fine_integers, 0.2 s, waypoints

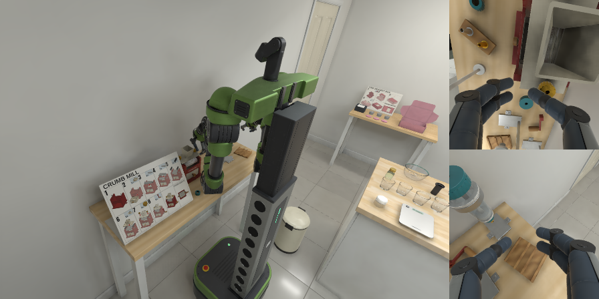R 370 -463 200, 50 -41 -76, -64 -77 0, 36, tips 0 -27 145, 12 26 146, -12 26 146. L 421 -8 179, 1 -5 -100, 100 6 1, 21, tips 0 14 142, 12 -24 147, -12 -24 147. Base. Camera -425 885 981, 50 -68 -53, -76 -64 11
37041,-46308,19970,25835,-9421,9458,3590,0,-2725,14529,1151,2590,14644,-1151,2558,14635,42052,-780,17856,21282,22555,-392,2098,0,1418,14193,1152,-2391,14663,-1151,-2388,14666,0,0,0

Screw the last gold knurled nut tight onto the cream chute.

37087,-46701,19783,25849,-9446,9445,3576,0,-2652,14475,1152,2547,14568,-1151,2569,14629,42245,-1048,17839,21097,22813,-292,2652,0,2039,14359,1151,-2412,14658,-1151,-2354,14664,-5,56,-11
